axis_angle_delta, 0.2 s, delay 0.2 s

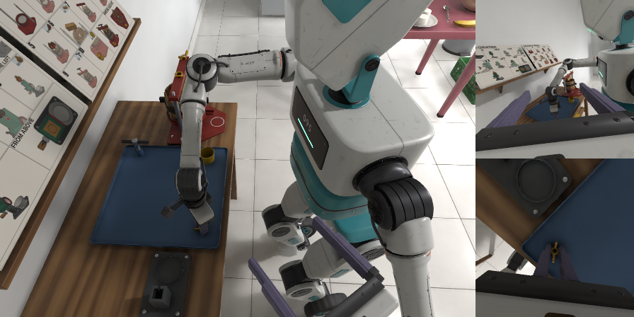R 444 4 18, 0 0 -100, 36 -93 0, 20. L 290 280 416, 35 -93 -7, -94 -35 -3, 128. Base. Camera 410 475 918, -12 -62 -78, -98 22 -2

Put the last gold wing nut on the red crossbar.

right position: -0.1 -3.1 4.3; gripper: 0.0
left position: 0.0 0.0 0.0; rotation: -0.13 -0.07 0.99 0.1
base: 0.0 0.0 0.0
